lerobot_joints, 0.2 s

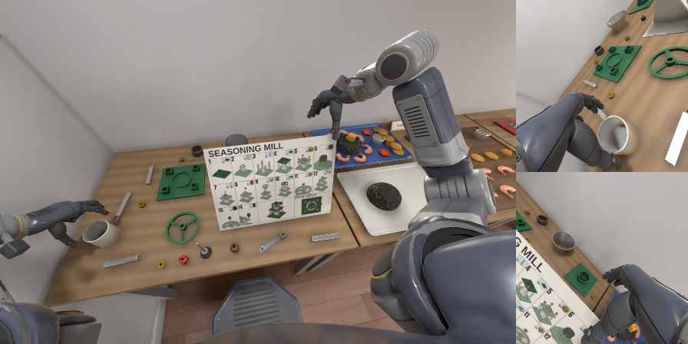R joints 57 77 -49 100 69 -96 15, 503 -278 301, 0 0 -100, 97 25 0, 96, tips 15 -12 123, 21 106 124, 4 106 125, -13 107 122, -28 104 102. L joints 90 43 -48 91 66 -96 -50, 385 468 103, 0 -1 -100, -89 45 0, 88, tips 15 5 124, 24 -99 126, 6 -99 125, -10 -40 66, -21 -39 60. Torso joints 627. Base. Camera 107 -12 622, 61 -10 -79, -17 -99 0
{"right_j1.pos": 57.5, "right_j2.pos": 77.0, "right_j3.pos": -49.4, "right_j4.pos": 100.0, "right_j5.pos": 69.4, "right_j6.pos": -96.2, "right_j7.pos": 14.9, "right_grip.pos": 100, "right_thumb_x.pos": 15.0, "right_thumb_y.pos": -12.0, "right_thumb_z.pos": 123.1, "right_index_x.pos": 21.1, "right_index_y.pos": 105.7, "right_index_z.pos": 124.2, "right_middle_x.pos": 4.0, "right_middle_y.pos": 106.3, "right_middle_z.pos": 125.3, "right_ring_x.pos": -12.5, "right_ring_y.pos": 106.7, "right_ring_z.pos": 121.6, "right_little_x.pos": -28.1, "right_little_y.pos": 104.4, "right_little_z.pos": 102.2, "left_j1.pos": 89.7, "left_j2.pos": 42.6, "left_j3.pos": -48.1, "left_j4.pos": 90.6, "left_j5.pos": 66.3, "left_j6.pos": -95.9, "left_j7.pos": -50.2, "left_grip.pos": 92, "left_thumb_x.pos": 15.1, "left_thumb_y.pos": 4.7, "left_thumb_z.pos": 124.2, "left_index_x.pos": 23.9, "left_index_y.pos": -98.5, "left_index_z.pos": 125.6, "left_middle_x.pos": 5.8, "left_middle_y.pos": -98.9, "left_middle_z.pos": 125.3, "left_ring_x.pos": -9.8, "left_ring_y.pos": -40.3, "left_ring_z.pos": 66.2, "left_little_x.pos": -21.3, "left_little_y.pos": -39.1, "left_little_z.pos": 60.0, "t1.pos": 627.5, "forward.pos": 0.0, "left.pos": 0.0, "turn_left.pos": 0.0}

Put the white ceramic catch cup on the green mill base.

{"right_j1.pos": 57.5, "right_j2.pos": 77.0, "right_j3.pos": -49.4, "right_j4.pos": 100.0, "right_j5.pos": 69.4, "right_j6.pos": -96.2, "right_j7.pos": 14.9, "right_grip.pos": 100, "right_thumb_x.pos": 14.9, "right_thumb_y.pos": -12.0, "right_thumb_z.pos": 123.1, "right_index_x.pos": 21.1, "right_index_y.pos": 105.6, "right_index_z.pos": 124.3, "right_middle_x.pos": 3.9, "right_middle_y.pos": 106.3, "right_middle_z.pos": 125.3, "right_ring_x.pos": -12.6, "right_ring_y.pos": 106.7, "right_ring_z.pos": 121.6, "right_little_x.pos": -28.2, "right_little_y.pos": 104.3, "right_little_z.pos": 102.2, "left_j1.pos": 91.0, "left_j2.pos": 42.1, "left_j3.pos": -49.7, "left_j4.pos": 90.9, "left_j5.pos": 66.3, "left_j6.pos": -94.4, "left_j7.pos": -50.9, "left_grip.pos": 92, "left_thumb_x.pos": 15.0, "left_thumb_y.pos": 4.9, "left_thumb_z.pos": 124.1, "left_index_x.pos": 23.8, "left_index_y.pos": -99.3, "left_index_z.pos": 125.4, "left_middle_x.pos": 5.9, "left_middle_y.pos": -99.0, "left_middle_z.pos": 125.3, "left_ring_x.pos": -9.8, "left_ring_y.pos": -40.3, "left_ring_z.pos": 66.3, "left_little_x.pos": -21.3, "left_little_y.pos": -39.1, "left_little_z.pos": 60.4, "t1.pos": 627.5, "forward.pos": -0.1, "left.pos": 0.0, "turn_left.pos": 0.0}
